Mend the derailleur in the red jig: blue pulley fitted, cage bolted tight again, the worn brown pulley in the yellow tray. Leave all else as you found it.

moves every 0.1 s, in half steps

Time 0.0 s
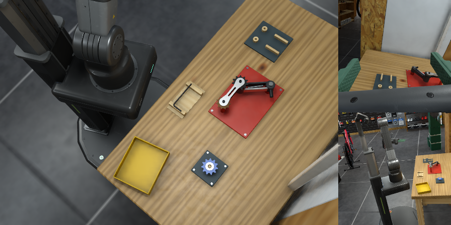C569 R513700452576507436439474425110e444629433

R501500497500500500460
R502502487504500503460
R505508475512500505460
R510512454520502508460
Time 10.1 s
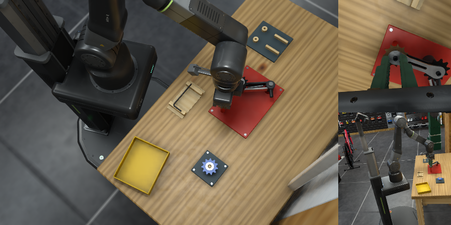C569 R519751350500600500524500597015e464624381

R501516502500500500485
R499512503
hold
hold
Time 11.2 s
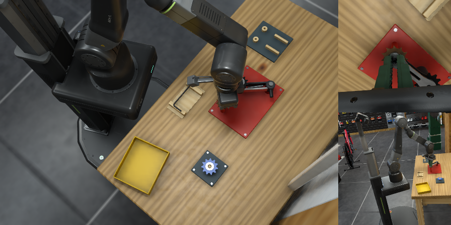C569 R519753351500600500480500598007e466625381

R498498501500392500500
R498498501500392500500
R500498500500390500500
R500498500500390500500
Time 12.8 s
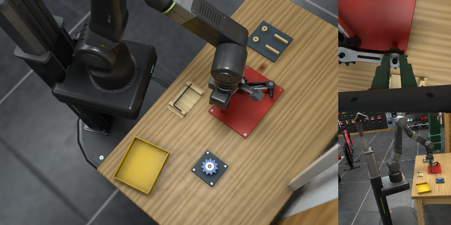C569 R519753351500600501449500414014e466625381

R498500501500588500500
R498500501498606501500
R498500501498610501500
R498498501500610500500
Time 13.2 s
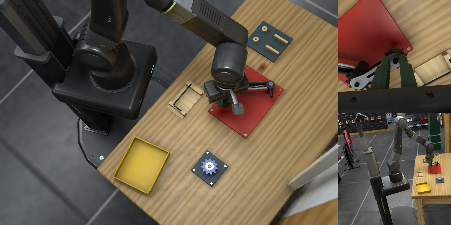C569 R519753351500600500403500477014e466625381

R497498499500610500500
R497498499500610500500
R498500501500608500500
R498500501500608500500
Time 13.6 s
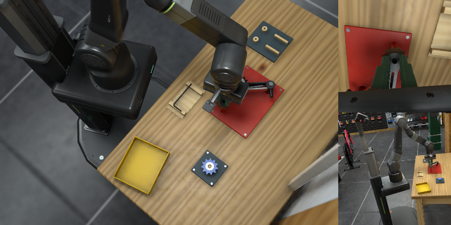C569 R519753351500600500417500556014e466625381

R498500501500610500500
R500500500500610500500
R500498500500610500500
R498498501500610500500
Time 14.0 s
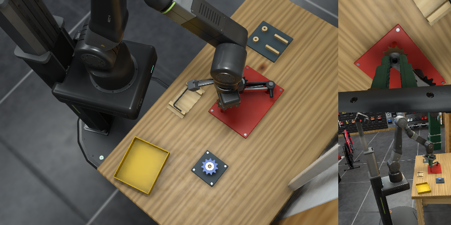C569 R519753351500600500487500599014e466625381

R498498501500610500500
R498500501500608500500
R500500500500608500500
R498500501500610500500
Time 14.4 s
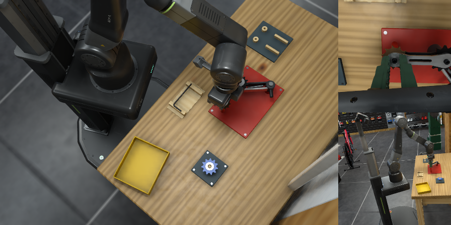C569 R519753351500600500564500576014e466625381

R498500501500610500500
R498498501500610500500
R500498500500610500500
R500498500500610500500
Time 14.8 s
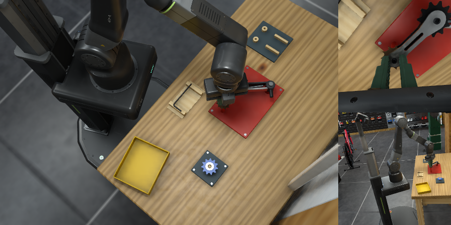C569 R519753351500600500600500503014e466625381

R498500501500608500500
R498500501500608500500
R498500501500610500500
R498498501500610500500
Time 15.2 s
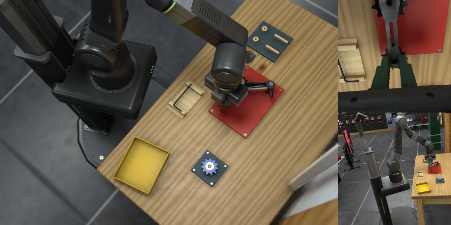C569 R519753351500600500570501428014e466625381

R498498501500610500500
R500500500499610498500
R500500500499602498500
R498498501500562500500
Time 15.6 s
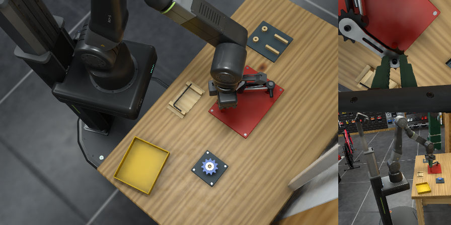C569 R519753351500600500500500400014e466625381

R498498501500522500500
hold
R497500499500498500486
hold
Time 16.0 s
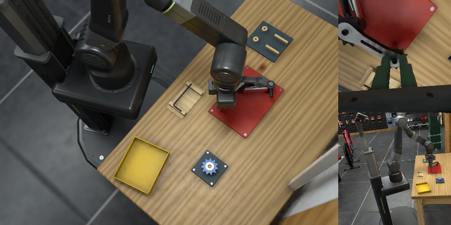C569 R519753351500600500497500400014e466625381

R498500501500500500500
hold
hold
hold
R500498500500454500500
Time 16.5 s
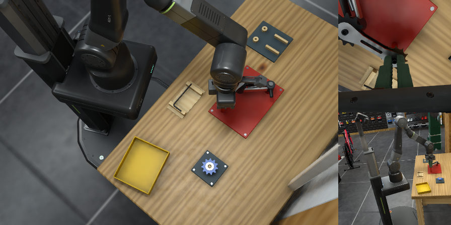C569 R519753351500600500501500400007e466625381

R500498500500406500500
R500498500500392500500
R500498500500392500500
R500498500500390500500
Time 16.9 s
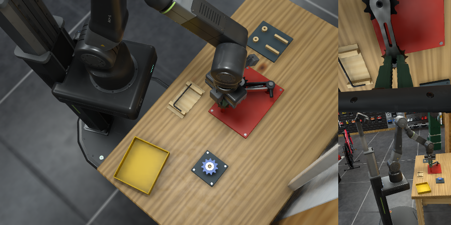C569 R519753351499600500574500433007e466625381

R500498500500390500500
R500498500500390500500
R500498500502390499500
R500498500502392499500
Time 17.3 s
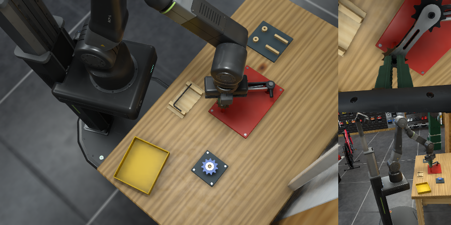C569 R519753351500600501600500510007e466625381

R500498500499392498500
R500498500499390498500
R500498500500390500500
R500498500500390500500
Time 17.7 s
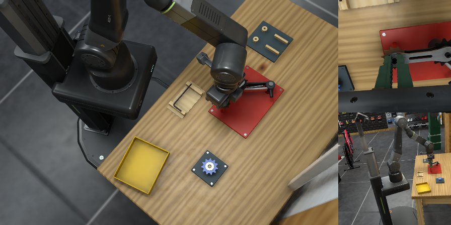C569 R519753351500600500560500580007e466625381

R500498500500390500500
R500498500500392500500
R500498500500392500500
R500498500499390498500
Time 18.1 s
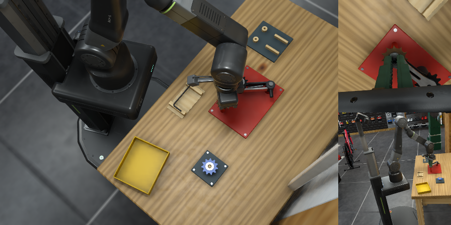C569 R519753351499600500481500598007e466625381

R500498500499390498500
R500498500500390500500
R500498500500390500500
R500498500500392500500
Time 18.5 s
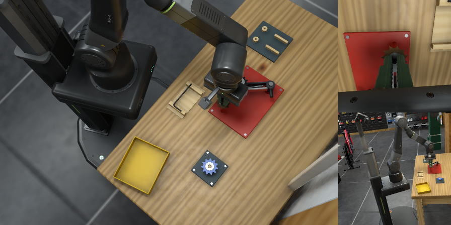C569 R519753351500600500414500551007e466625381

R500498500500392500500
R500498500500390500500
R500498500502390499500
R500498500502390499500
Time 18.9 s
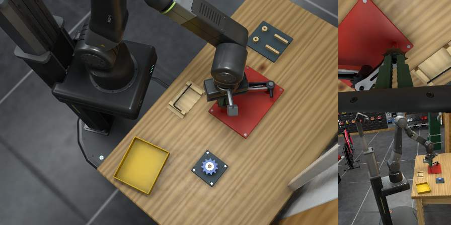C569 R519753351499600501404499471007e466625381

R500498500499390498500
R500498500499390498500
R500500500499398498510
R500500500500438500508
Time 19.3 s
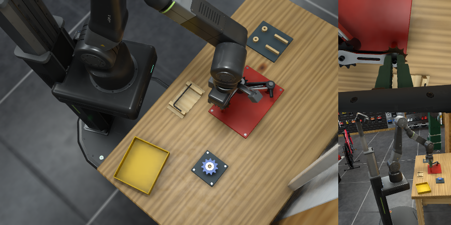C569 R519753351500600500451500413007e466625381

R500500500500478500500
hold
R496498502502508499500
R496498502502548499500
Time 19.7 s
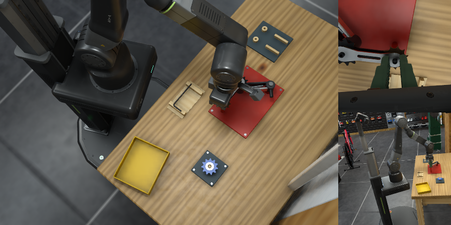C569 R519753351500600500449500414015e466625381

R498500501500588500500
R500500500498606501500
R498500501500610500500
R498498501500610500500
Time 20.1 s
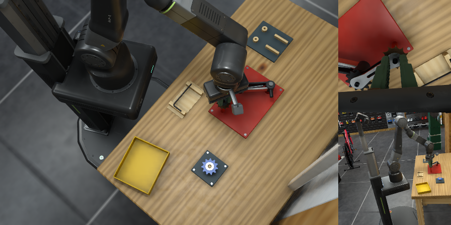C569 R519753351500600500403500477015e466625381

R497498499500610500500
R500500500500610500500
R498500501500610500500
R498500501500608500500
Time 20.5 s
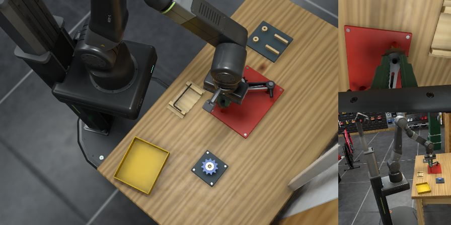C569 R519753351500600500418500557015e466625381

R498498501500608500500
R500498500500610500500
R500500500500610500500
R498500501500610500500
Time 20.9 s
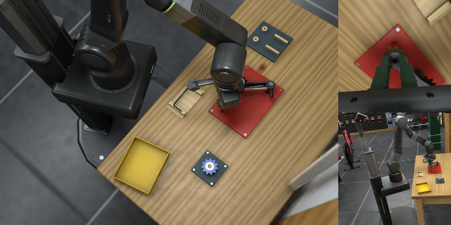C569 R519753351500600500487500599015e466625381

R498500501500610500500
R498498501500610500500
R498498501500608500500
R498498501500608500500
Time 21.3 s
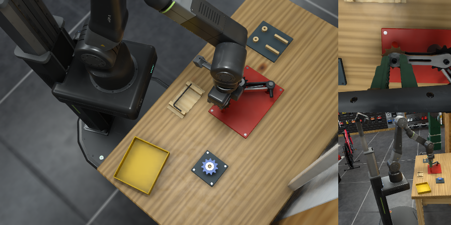C569 R519753351500600500564500577015e466625381

R498500501500610500500
R500500500500610500500
R500500500500610500500
R498500501500610500500
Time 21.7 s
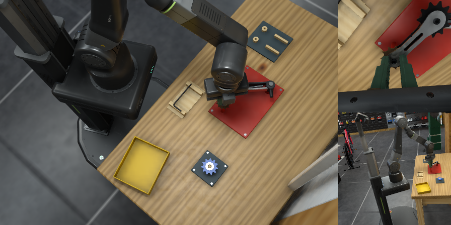C569 R519753351500600500600500503015e466625381

R497498499500610500500
R497498499500608500500
R498500501499608498500
R498500501499610498500
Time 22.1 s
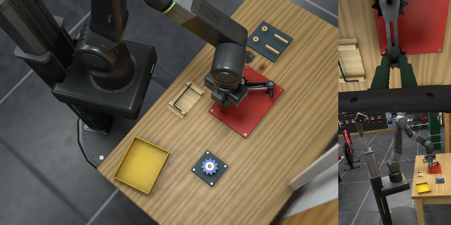C569 R519753351500600500570500428015e466625381

R498498501500610500500
R500498500500610500500
R500500500500602500500
R498500501500562500500
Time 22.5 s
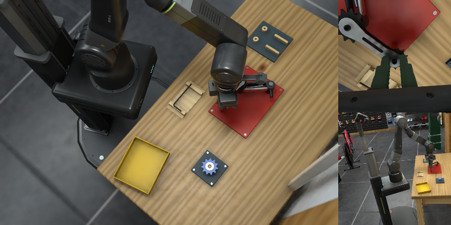C569 R519753351500600500500500400015e466625381

R498500501500522500500
hold
R498498501500500500485
hold
hold
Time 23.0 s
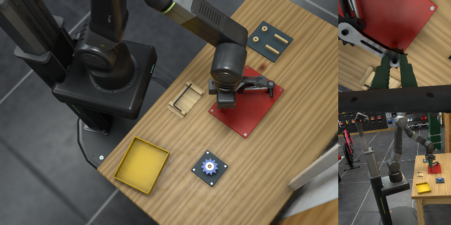C569 R519753351500600500496500400015e466625381

R500500500
hold
hold
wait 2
R500500500499452498500
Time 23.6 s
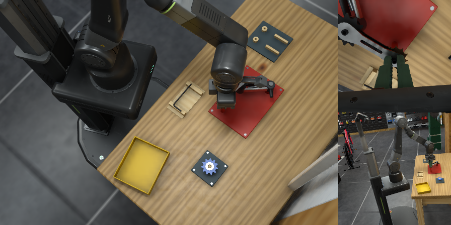C569 R519753351499600500496500400007e466625381

R500500500499406498500
R500500500500392500500
R500500500500392500500
R500500500500392500500
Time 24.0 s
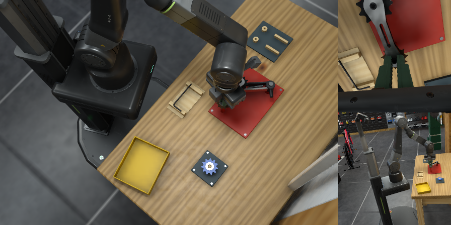C569 R519753351500600500566500425007e466625381

R500500500500390500500
R500500500500390500500
R500500500500390500500
R500500500500390500500
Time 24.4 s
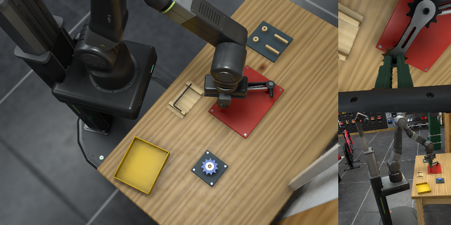C569 R519753351500600500600500499007e466625381

R500500500500392500500
R500500500500392500500
R500500500500390500500
R500500500500390500500
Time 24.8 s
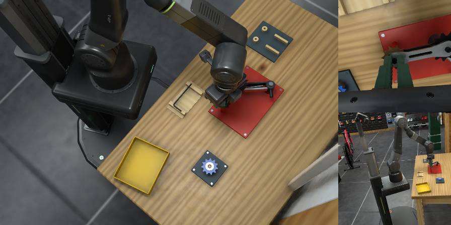C569 R519753351500600500568500574007e466625381

R500500500500390500500
R500500500500390500500
R500500500500390500500
R500500500500392500500
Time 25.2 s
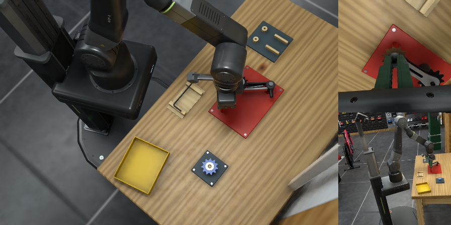C569 R519753351500600500491500600007e466625381

R500500500500392500500
R500500500500390500500
R500500500500390500500
R500500500500390500500
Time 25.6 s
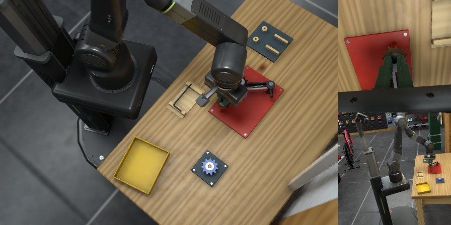C569 R519753351499600500420500560007e466625381

R500500500500390500500
R500500500502392499500
R500500500501392497500
R500500500499390498500
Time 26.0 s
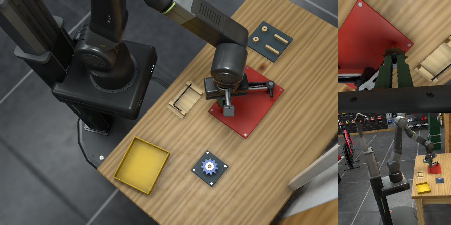C569 R519753351500600500402500481007e466625381

R500500500499390498500
R500500500500390500500
R500500500500398500510
R500500500500438500507
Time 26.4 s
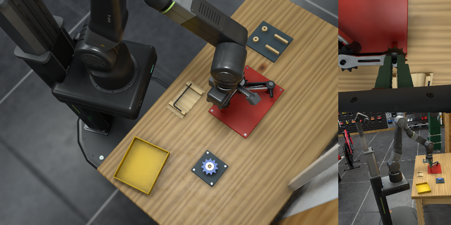C569 R519753351500600500446500416007e466625381

R500500500500478500500
hold
hold
hold
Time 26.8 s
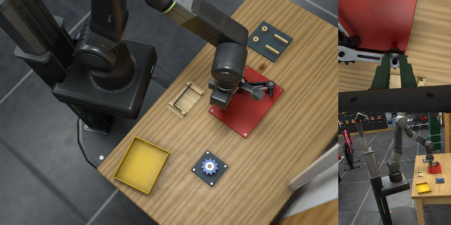C569 R519753351500600500455500411014e466625381

R498498501500508500500
R498498501500546500500
R498500501500588500500
R498500501499606498500
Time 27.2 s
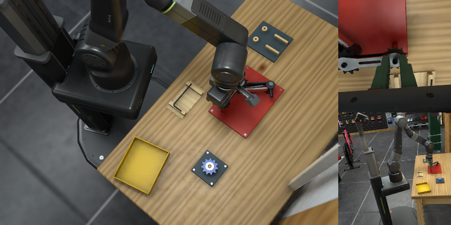C569 R519753351500600500427500431014e466625381

R498500501499610498500
R498498501500610500500
R498498501500610500500
R498500501500610500500
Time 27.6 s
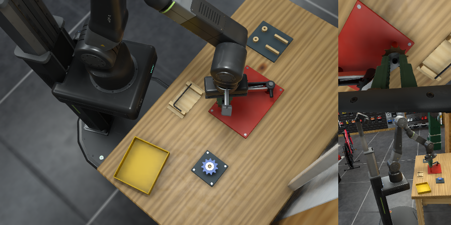C569 R519753351500600500400500508014e466625381

R498500501500610500500
R499500498500610500500
R500498500500608500500
R498498501500608500500
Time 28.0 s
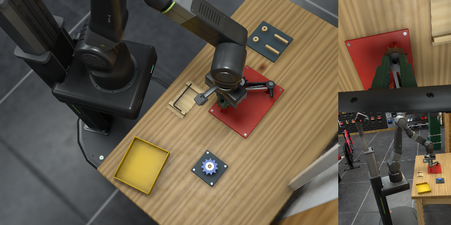C569 R519753351500600500439500579014e466625381

R498500501500610500500
R498500501500610500500
R500500500500610500500
R498498501500610500500
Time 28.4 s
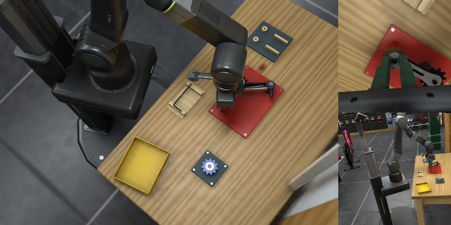C569 R519753351500600500518500598014e466625381

R498498501500608500500
R498500501500608500500
R500500500500610500500
R500500500500610500500
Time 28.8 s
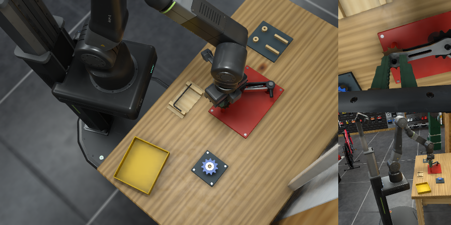C569 R519753351500600500585500553014e466625381

R498498501500610500500
R497498499499610498500
R497498499499610498500
R498500501500608500500
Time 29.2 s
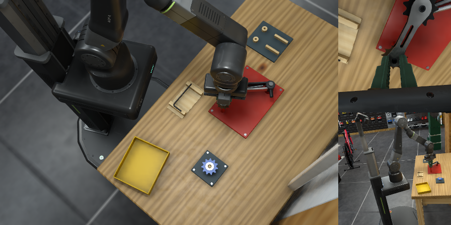C569 R519753351500600500596500472014e466625381

R498500501500608500500
R498500501500610500500
R498498501500610500500
R500498500500610500500
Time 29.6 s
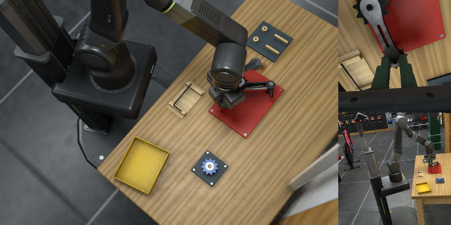C569 R519753351500600500544500410014e466625381

R500500500500602500500
R498500501500562500500
R498500501499522498500
hold
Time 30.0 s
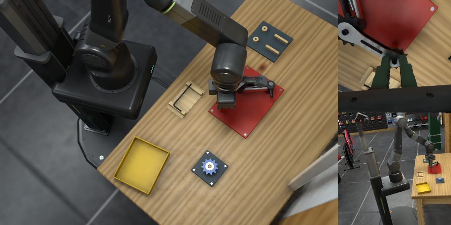C569 R519753351500600500496500400014e466625381

R498498501500500500486
hold
hold
hold
hold
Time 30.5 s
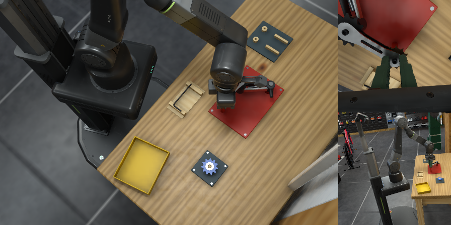C569 R519753351500600500496500400014e466625381

hold
hold
hold
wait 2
R500500500500452500500
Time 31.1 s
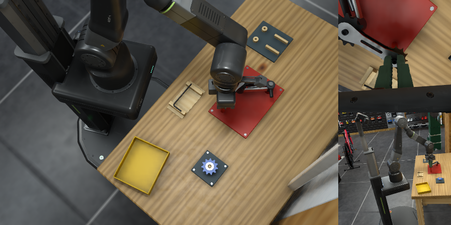C569 R519753351500600500501500400007e466625381

R500500500500406500500
R498500501500392500500
R498500501500392500500
R498500501500392500500
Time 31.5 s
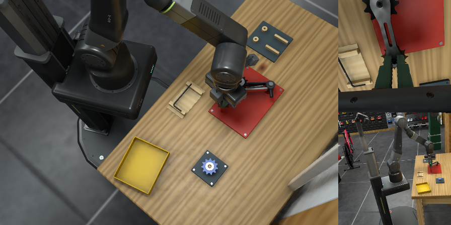C569 R519753351500600500574500432007e466625381

R500500500500390500500
R500500500500390500500
R500500500500390500500
R500500500500390500500
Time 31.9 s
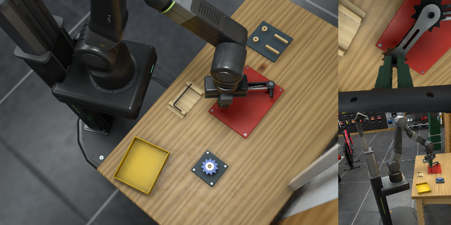C569 R519753351500600500600500510007e466625381

R500500500500390500500
R500500500500392500500
R500500500500392500500
R500500500500390500500
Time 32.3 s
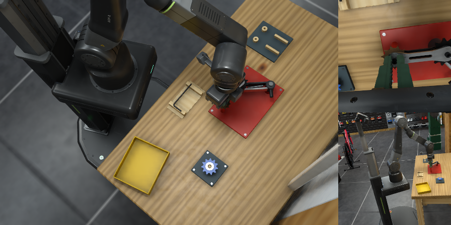C569 R519753351500600500560500580007e466625381

R500500500500390500500
R500500500500390500500
R500500500500390500500
R500500500500392500500
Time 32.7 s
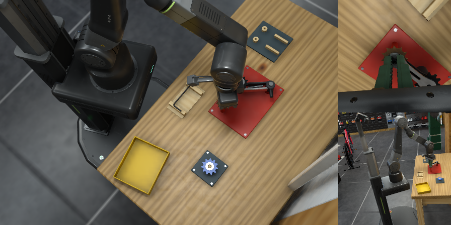C569 R519753351500600500480500598007e466625381

R500500500500392500500
R500500500500390500500
R500500500502390499500
R500500500502390499500
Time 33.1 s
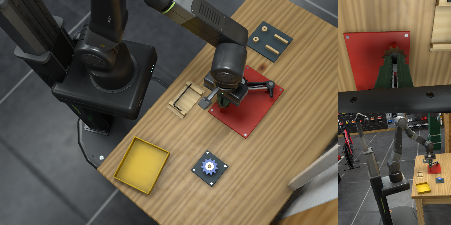C569 R519753351500600501414499551007e466625381

R500500500499390498500
R500500500499390498500
R500500500500392500500
R500500500500392500500
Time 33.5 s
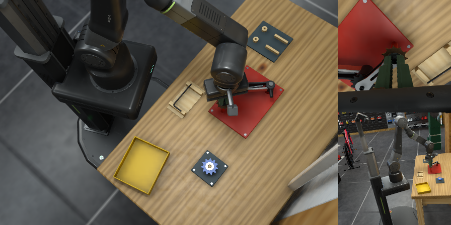C569 R519753351499600500404499471007e466625381

R500500500499390498500
R500500500499390498500
R500500500500398500510
R498500501500436500508
